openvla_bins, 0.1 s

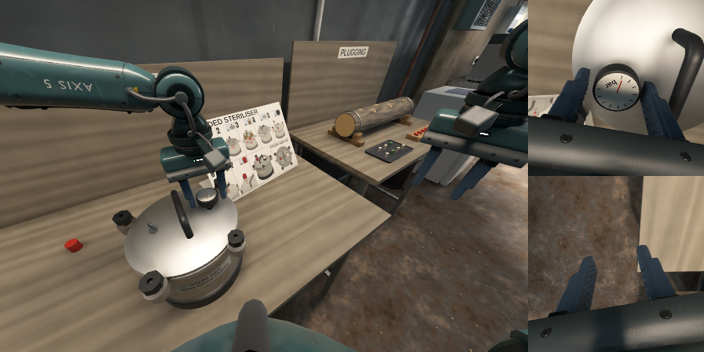R 314 16 319, 0 80 60, -71 -43 57, 44. L -122 44 381, 0 80 60, -90 26 -34, 55. Base. Camera 476, 0 -80 -61

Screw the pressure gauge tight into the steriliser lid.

128 128 128 128 128 128 102 128 128 128 128 128 128 126 128 128 128
